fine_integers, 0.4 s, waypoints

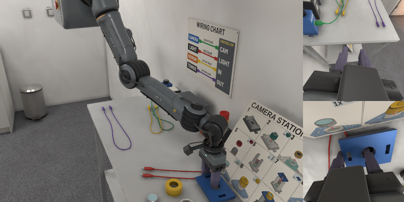R 247 -731 24, -1 0 -100, -11 -99 0, 50. L 335 216 125, -25 -78 -57, -95 31 0, 30. Base. Camera -268 -1335 685, 39 82 -42, 90 -44 -1
24746,-73077,2417,31334,-1781,-77,5045,33461,21613,12459,13273,-18357,7009,2987,0,0,0

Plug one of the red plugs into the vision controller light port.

24719,-73061,2498,31340,-1767,-48,6545,33451,21624,12562,13274,-18357,7007,2987,1,1,0
